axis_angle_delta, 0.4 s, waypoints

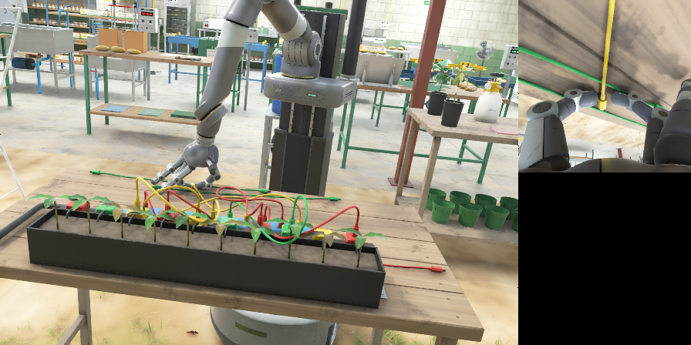R 469 -179 5, -7 -23 -97, 79 -61 8, 20, tips 0 -23 157, 30 125 157, 0 20 160, -30 125 157. Base. Camera 1640 534 572, -87 -36 -34, -41 91 9

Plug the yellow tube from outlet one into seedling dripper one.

position: 0.1 -0.1 -0.2; rotation: -0.85 -0.52 -0.12 0.3; gripper: 0.8; thumb: 0.0 0.4 0.1; index: 0.0 0.0 0.0; middle: 0.0 -0.8 0.0; ring: 0.0 0.0 0.0
